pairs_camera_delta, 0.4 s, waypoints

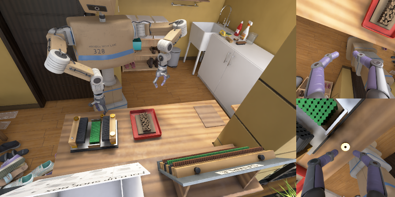R -332 92 1090, -8 73 68, -81 -45 38, 38, tips 0 -28 146, 0 27 146. L 86 -103 1160, -9 73 68, -83 33 -46, 35, tips 0 27 146, 0 -25 146. Base. Camera 1689, 8 -73 -68

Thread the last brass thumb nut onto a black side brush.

R: position x=-4 y=+28 z=+24 rotation rx=-0.2 ry=+0.0 rz=-0.1 grip=-1 thumb thumb_x=+0 thumb_y=+0 thumb_z=+0 index index_x=+0 index_y=+0 index_z=+0 | L: position x=+0 y=+0 z=+0 grip=+1 thumb thumb_x=+0 thumb_y=+0 thumb_z=+0 index index_x=+0 index_y=+0 index_z=+0 | base forward=+0 left=+0 turn_left=+0.0
